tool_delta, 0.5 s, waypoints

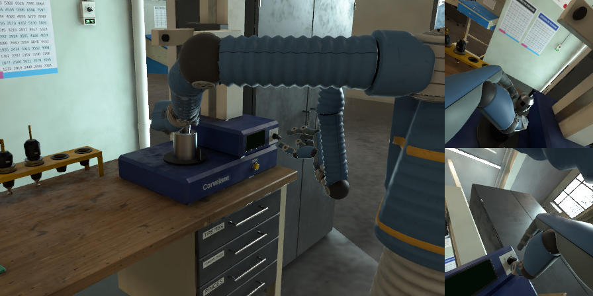R 271 487 1639, -75 1 66, 52 -60 60, 23, tips 26 41 198, 28 109 200, 11 70 120, -18 65 107. L -142 383 1521, 34 47 82, 93 -3 -37, 33, tips 26 -33 198, 27 -114 200, 11 -72 101, -19 -69 90. Camera 636, 0 31 95, 100 -1 0

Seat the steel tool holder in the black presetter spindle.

R500500500500500500500t500500499i499500500m500500500r500500500 L479500511501501500485t505475495i504524495m500500501r500500500
